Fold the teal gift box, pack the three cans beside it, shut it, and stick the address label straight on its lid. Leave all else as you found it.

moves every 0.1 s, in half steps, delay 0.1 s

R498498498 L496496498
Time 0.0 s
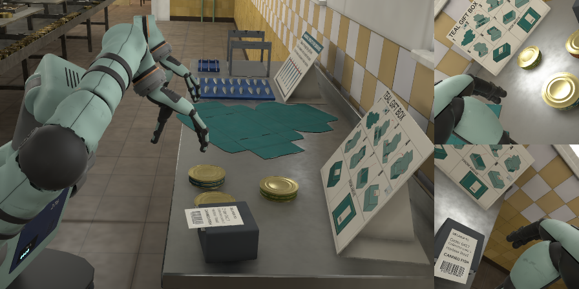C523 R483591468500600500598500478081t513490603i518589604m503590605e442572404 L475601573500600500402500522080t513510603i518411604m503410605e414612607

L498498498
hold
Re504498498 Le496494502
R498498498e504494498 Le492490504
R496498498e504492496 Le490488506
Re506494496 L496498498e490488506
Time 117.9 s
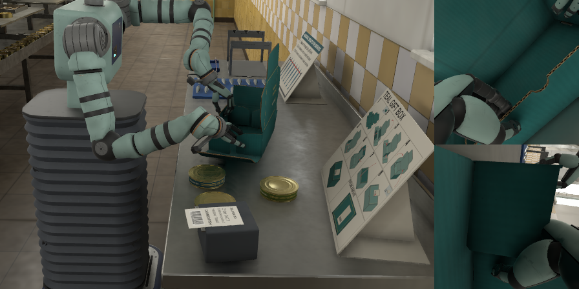C523 R523644595577564506506483598000t513534604i519545606m503546605e422641578 L507637645500600501402500521002t513466602i517452604m503451604e484562718

Lt500507501i500494500m500493500
Lt500512502i500488501m500490501
Lt500511501
Lt500508501i501494501
Lt500505500m500498500
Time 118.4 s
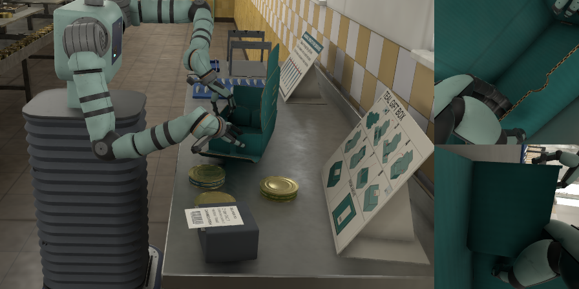C523 R523644595577564506506483598000t513534604i519545606m503546605e422641577 L507637645500600501402500521024t513478604i517441605m503441605e483562718

hold
Lt500502500
hold
hold
L500470500
L502440504498504500500t500503500i500497500m500497500
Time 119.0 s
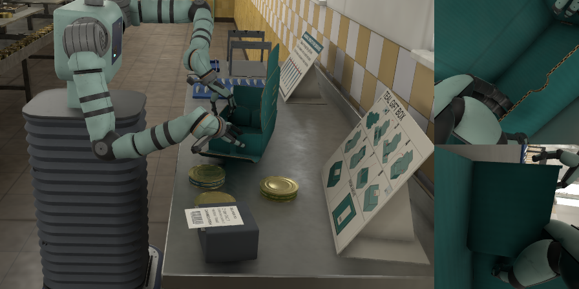C523 R523644595577564506506483598000t513534604i519545606m503546605e422641577 L507636645500600501402500521029t512482604i518440605m503440605e483562718

L513430525490516502500t500504500i500496500m500496500
L526430549484526503500t500503500m500497500
L540436564476526505500t500503500i500497500m500497500
L547444568470520505500
L553456570466516507500
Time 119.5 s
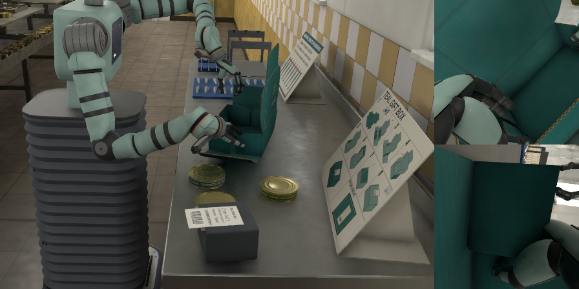C523 R523644595577564506506483598000t513534604i519545606m503546605e422641578 L514618655496599486407502538038t512486604i518435605m503435605e479554737

L555466572464510509500
L555480576460506508500
Ri498490495 L553496580458504508500
L551512584458500510500
L545530580456498510500
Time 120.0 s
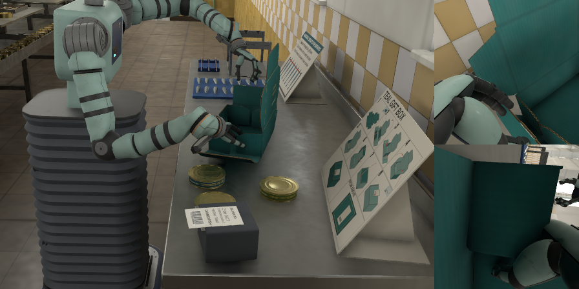C523 R523644595577564506506483598000t513534604i518545605m503546605e422641578 L529613675486587452410509543039t512487604i518435605m503434605e468559759

L530558557460498510500
L515582533466496511500
L504594510472496511500
L496594492478496511500
L489576464488496506500
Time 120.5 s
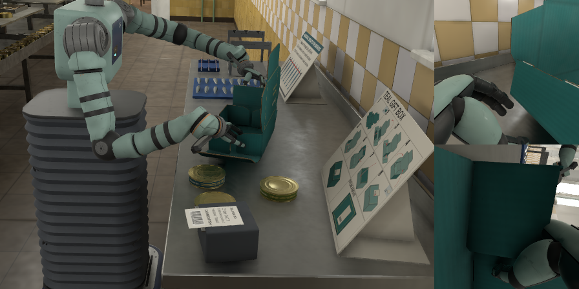C523 R523644595577564506506484598000t513534604i518545605m503546605e422641578 L535631685480565427408512536039t512487604i518435605m503434605e461590763

L484552443
L484518447502502496500e511504482
L487488461506506492500
L491476472510508490500
L493476474508508488500
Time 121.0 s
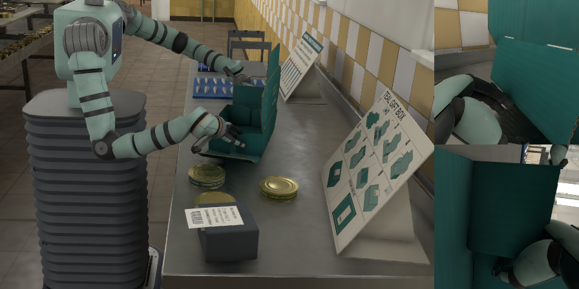C523 R523644595577563506506484598000t513534604i518545605m503546605e422641578 L532639674480565427409515538039t512487604i518435605m503434605e462598757

L497484484504504492500
L498492494
Rt502512495m501497499
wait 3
L498498498i499499500
L498498496
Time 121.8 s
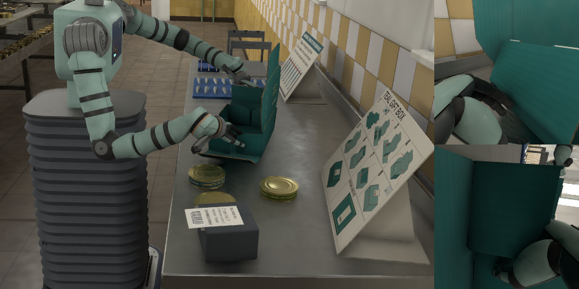C523 R523644595577563506506484598000t513535603i518545605m504546605e422641578 L532637671481568429410518541039t512487604i518435605m503434605e464595757

hold
hold
Li501499501
hold
L498492492506506492500
L497486478515518481500
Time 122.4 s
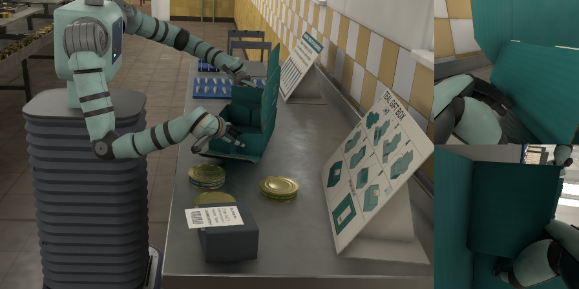C523 R523644595577563506506484598000t513535603i518545605m504546606e422641578 L531637671481568429410518541040t512487604i517434606m503434605e464595756

L495482468519528471500
L497482468521536463500i500500499
L499482470526546461500
L503474472530552459500
L503470468536558461500i501499500
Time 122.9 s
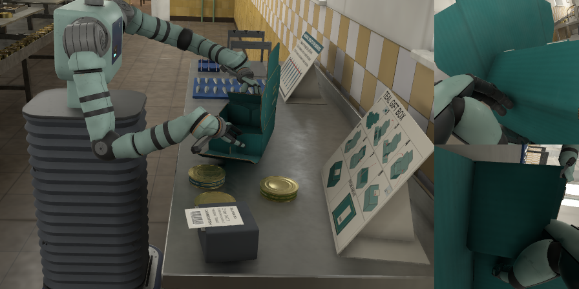C523 R523644595577563506506484598000t513535603i518545605m504546605e422641578 L531634664485584448434531568039t512487604i517435605m503434605e469593750

L503468462539566463500
L500474456541570468500e549450414
L494482454539570473500i501493501e542450406
R500508498 L491490462531554483500i501492501
L493496478516524495500i501489501m501495501
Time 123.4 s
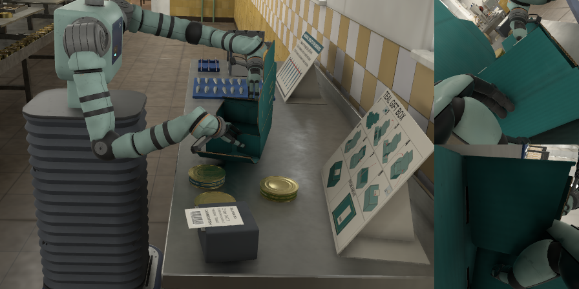C523 R523644595578563506506484599000t514533604i517546605m504544605e422641578 L533628658495598483490517598035t512487604i518440604m503438604e480583731

Lm500498500
L500498502500500500500i500496500
L500498502
Li499499500
hold
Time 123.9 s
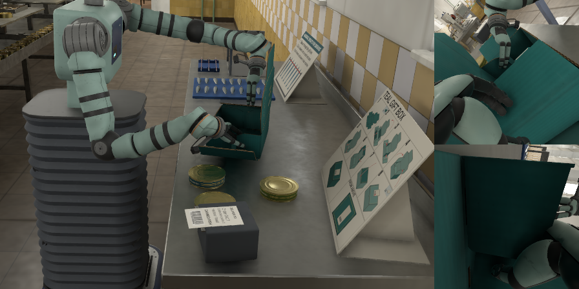C523 R523644595577563506506484598000t513534603i517546605m504545605e422641578 L532627654498600493509507599041t512487604i519432605m503434605e481581726

L498498498t500502500i499498500m500498500
L484492493504498500500
L468488489508498498500t500503500m500498500
L475492485506504496500t500504500i500496500m500497500
L487500481504514498500
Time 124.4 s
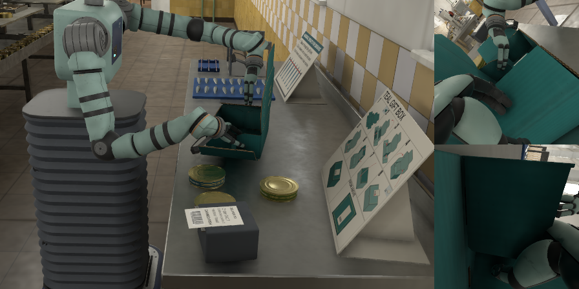C523 R523644595577563506506484598000t513534603i517546605m504545605e422641578 L528626653499600496508504600044t512489604i517431605m503432605e481579728

L495516482504516496500
L498532488504514492500
L498546498500508488500
L500556506499502484500t501497500i501501500m500502500
L500566504501500482500t501495500i500505500m500504500
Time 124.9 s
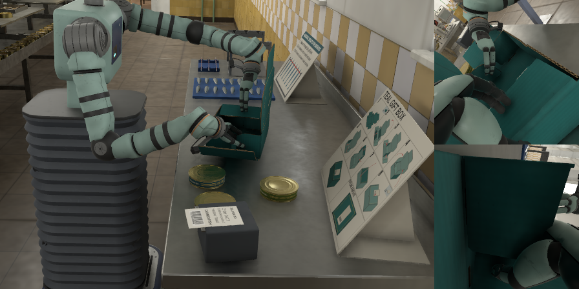C523 R523644595577563506506484598000t513534603i517546605m504545605e422641578 L527632650505600499519500598050t512492604i517427605m503430605e481583724

L500570498503500482500i500506500m500500501
L500556496500500488500t500499500i500501500e492528498
L498538498496500496500t500495500i500503500m500501500e494522498
L498526500496500500500t500494500e494518498
L500518500498500500500i500504500m500503499
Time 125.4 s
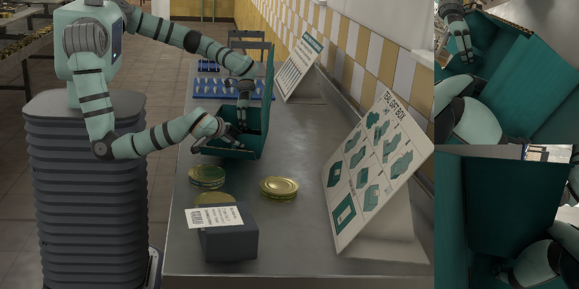C523 R523644595577563506506484598000t513534603i517546605m504545605e422641578 L527648650517599498519499598044t513487604i518431605m503430606e478591725

Lt500495500i500504500m500503500
L498508498m500502500
Lt500496499i500505500m500502500
Lt500498499i500504500
Rt502510497i500492497 Lt500502500i500501500m500499500
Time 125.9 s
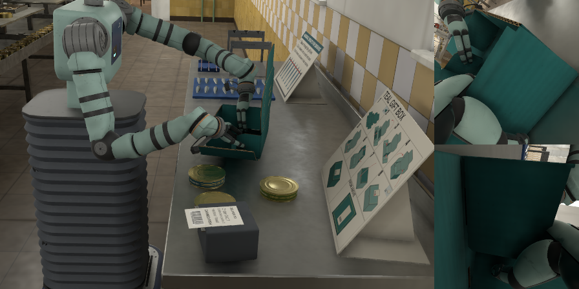C523 R523644595577563505506484598000t513534603i517546605m504545605e422641578 L527650650516599495519501598036t513482604i517432605m503433605e478593725

Rt501504499i500497499m500499500 Lt500503500
Rt500499500i500501500m500501500 Lt500503501i500499501
Lt500503501m500499500
Rt500498500i500501500m500502500
Rt500498500i500502500m500503500 L500508498t501498500i501500500
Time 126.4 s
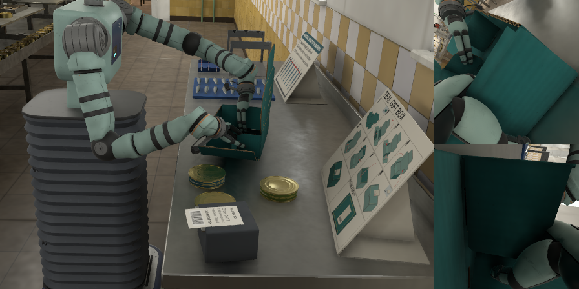C523 R523644595577563506506484599002t513532604i518547605m504546605e422641578 L527650650516599495519502598041t512487605i517433605m503432605e478593725

Rt500495500i500506500m500507500 Lt501495499i500501500m500501500
Rt500493500i500506500m500507500 Lt501495499i500502500
hold
Rt500496501 Lt500501500i500501500
R500502498t500496501i500502500m500502500 Lt500502500i500500501
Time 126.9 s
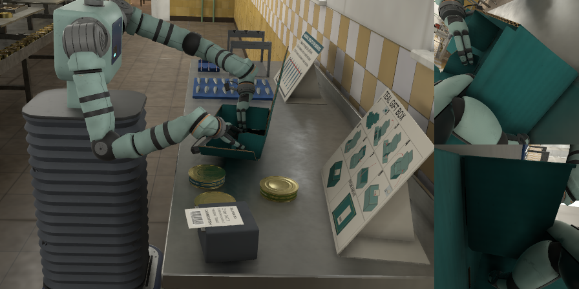C523 R523644595577563506506484599016t513525604i518554605m504554605e422641578 L527650650516599495519502598038t513483604i517433605m503432605e478593725

R498474492t500492501i500507500m500507500 Lt500503500m500499500
R495442486500500498500t500488500i500511500m500511500 Li500499500
R493438486502500510500t500491500 Lt500500501i501500500
R490452492501500526500 Lt500497500i500501500m500501500
R490458494501500536500m500502500 Lt500493499i500504500m500502499
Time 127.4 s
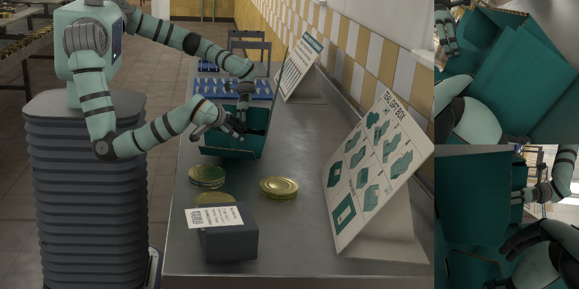C523 R521634593573568506507484598038t513514605i518564606m504564605e425639571 L527650650517599495519501598041t513486604i518433605m503432605e478593725

R490456492500502540500e548450438 Lt500494499i500503500
R485450479506506550500e551436430 Lt500499500i500502501m500501500
R481446465514514559500 Lt500502500i500501500m500499500
R476446443524526563500 Lt500503500i500500501
R471450425534536565500 Li500499500m500499500
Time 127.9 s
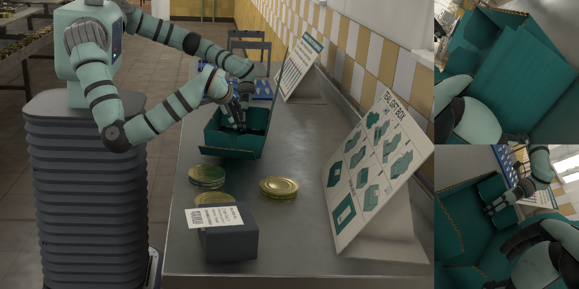C523 R516622587536593508523483596040t513513605i518565606m504565605e436623552 L527650650516599495519502598038t513484604i518433605m503432605e478593725

R473464415542546558500
R477482411546554548500e455478462 Lt500497500i500501500m500501500
R479496411549558538500e443506480 Lt500494500i500503501m500502500
R481508413549562530500 Li500504501
R483518417549564526500 Lt500497500i500503501
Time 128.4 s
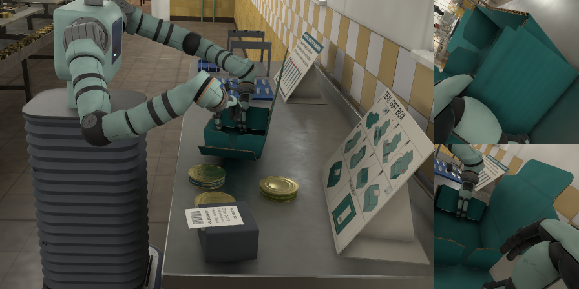C523 R508616564503591542574470560040t513513605i518565606m504565605e427612537 L527650650517599495519502598037t513483604i517433605m503433605e478593725

R485524423549564526500 Lt500501500i500501500m500499500
R488544438549562532500 Lt500502500i500500501
R492560456547556536500 Lt500503500i500499500
R495544478529536525500 Lm500499500
R498516494510514508500
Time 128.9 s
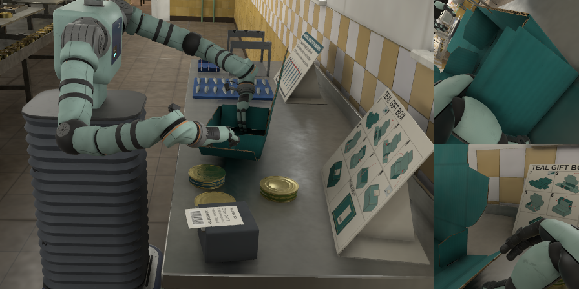C523 R505625548513565574598482498040t513513605i518565606m504565605e411619538 L527650650516599495519502598040t513485604i517433605m503432605e478593725

Lt501497500i500501500m500501500
R500500502 Lt501493499i500503500m500502500
Lt501493499i500504500
Lt500497500i500503501
Lt500501500i500501501m500499500
R500500502 Lt500502500
Lt500502500i500499500
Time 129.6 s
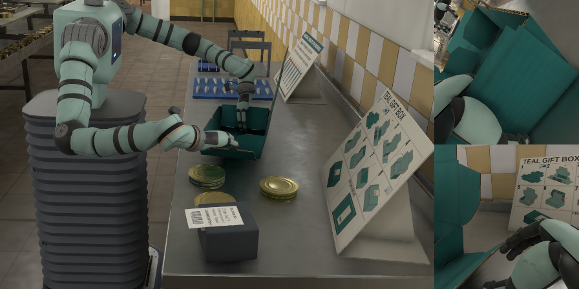C523 R505626548515564575598484495040t513513605i518565606m504565605e409620539 L527650650516599495519502598037t513483604i517433605m503433605e478593725

Lt500502500m500499500
Lt500499500i500500501
Lt500497500i500502501m500501500
R500512504502502502500e504512512 Lt500494500i500503501m500502500
R500542510506504504500 Li500503500
R505562530508506506500 Lt500498500i500502500
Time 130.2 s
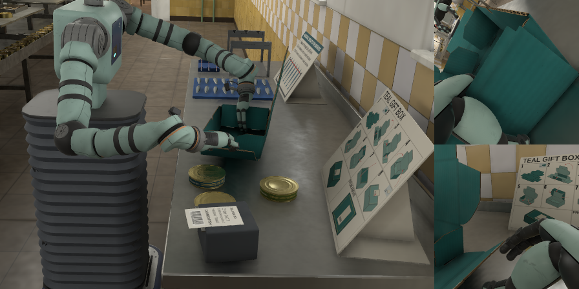C523 R505628548515564575599484494040t513513605i518565606m504565605e409621540 L527650650516599495519502598038t513483604i517433605m503433605e478593725

R511564566508506506500 Lt500501500i500501500m500499500
R514558593506504504500 Lt500502500i500500501
R514556597 Lt500503500i500499500
R509534582498500500500e500532546 Lm500499500
R504490558494498498500 Lt501500500
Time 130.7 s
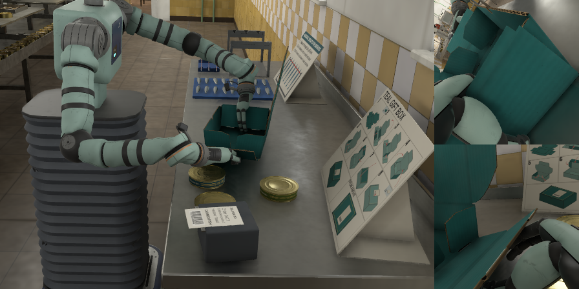C523 R508645567515560579599489489040t513513605i518565606m504565605e409631552 L527650650516599495519502598039t513485604i517433605m503432605e478593725

R500460542486492491500 Lt500496500i500502501m500501500
R498454540476484487500 Lt500493500i500504501m500502500
R502458542469474481500
R504464544461462472500 Lt500498500i500503500
R508462540453450468500 Lt500501500i500501500m500499500
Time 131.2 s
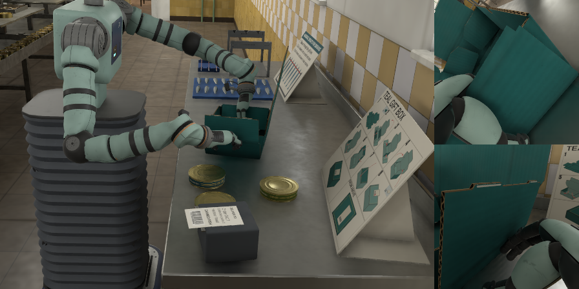C523 R509638580513572568598479504040t513513605i517565605m504565605e411632553 L527650650516599495519502598037t513483604i517433605m503433605e478593725

R513454537447440470500i501501500e569464471 Lt500502500i500500501
R515452533445434474500e587450467 Lt500503500i500499501
R519454533447430480500e599438472 Lm500499500
R519464537449428486500i501505500e605432484
R514478541454430492500i501506500e598436498 Lt501498500i501500500
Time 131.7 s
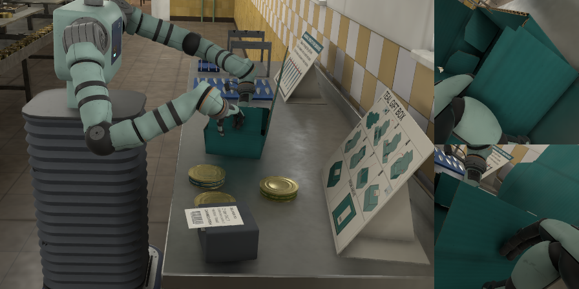C523 R512628589506595531569474568039t513513605i518562605m504565605e430620545 L527650649516599495519502598040t512486604i517433605m503432605e478593725

R509488534466444499500e574452507 Lt501494499i500502500m500502500
R503494516484472499500i501506501 Lt501493499i500503500
Ri500506501
R498500500 Lt500499500i500502500
Lt500501501i500501501m500499500
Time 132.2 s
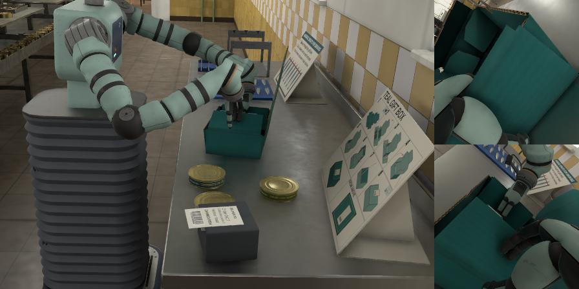C523 R515625594502600507535493593040t513513605i518565605m504565605e445610545 L527650650516598495519502598037t513483604i518433605m503433605e478593725

R502506504496492500500t500498500i500507500m500502500 Lt500503501i500499501
R506522510488474498500 Lt500503500m500498500
R508540510484470491500i500507500 Lt500503500i500498500
R502558504489482486500 Lt500500499i500499500
R498568500493496484500t500502500i500499500m499500500 L500504500506500498500t500495500i500501501m500501500
